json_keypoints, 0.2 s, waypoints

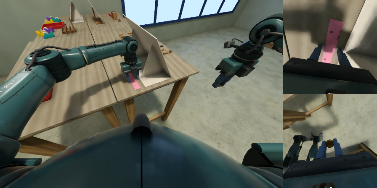R 400 -343 121, 0 0 -100, 27 -96 -1, 24. L 548 55 14, -1 0 -100, 43 -90 0, 50. Base. Head 0 52. Camera 105 0 420, 62 0 -78, 0 -100 0
{"right": {"points": [400.7, -343.5, 241.2, 394.4, -321.9, 121.4, 406.0, -363.8, 121.1]}, "left": {"points": [548.6, 54.9, 133.9, 562.7, 23.1, 13.8, 532.7, 86.4, 13.9]}, "base": [0.0, 0.0, 0.000], "head": [0.002, 0.899]}

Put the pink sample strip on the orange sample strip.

{"right": {"points": [400.8, -343.3, 241.4, 395.6, -326.0, 121.5, 404.9, -359.6, 121.3]}, "left": {"points": [548.6, 54.9, 130.8, 562.9, 23.0, 10.8, 532.9, 86.2, 10.8]}}
